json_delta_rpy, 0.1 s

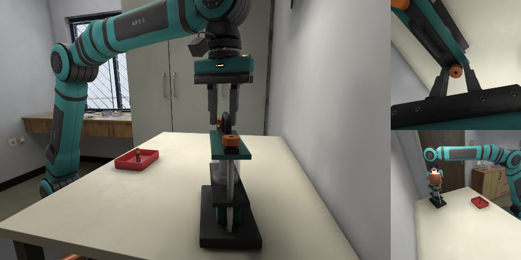R 861 -154 1020, 0 -1 -100, -100 5 0, 31. Camera 961 -565 1090, -36 91 -22, 93 36 -2

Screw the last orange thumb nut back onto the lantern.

{"arm": {"rotation": {"roll": 0.1, "pitch": 0.1, "yaw": 12.0}}}
